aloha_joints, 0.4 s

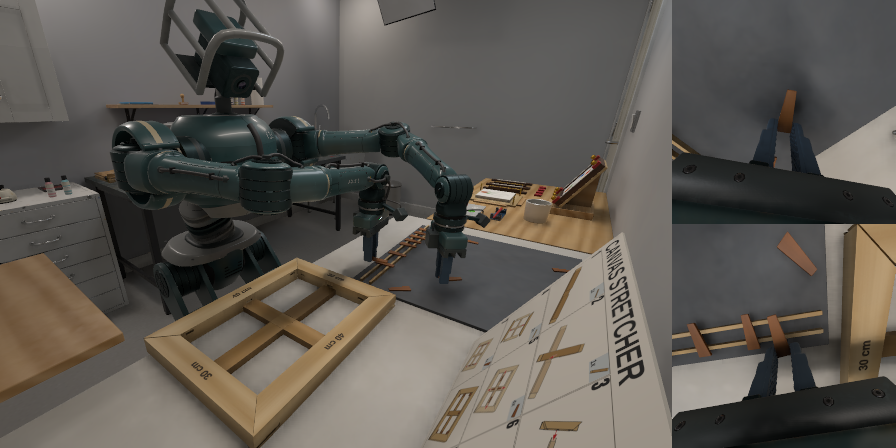R joints 89 -9 -95 78 90 -84 83, 388 140 58, 0 1 -100, 7 -100 -1, 18. L joints 97 24 -112 68 103 -75 78, 571 163 48, 0 0 -100, 60 -80 0, 18. Torso joints 308. Base. Camera 757 -507 422, -56 75 -35, 80 60 0
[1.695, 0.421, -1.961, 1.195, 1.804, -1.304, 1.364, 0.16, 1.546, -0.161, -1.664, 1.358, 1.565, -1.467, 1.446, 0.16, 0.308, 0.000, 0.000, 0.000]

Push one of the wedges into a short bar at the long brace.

[1.720, 0.425, -1.949, 1.200, 1.816, -1.334, 1.363, 0.00, 1.596, 0.061, -1.631, 1.643, 1.589, -1.467, 1.043, 0.00, 0.309, 0.000, 0.000, 0.000]
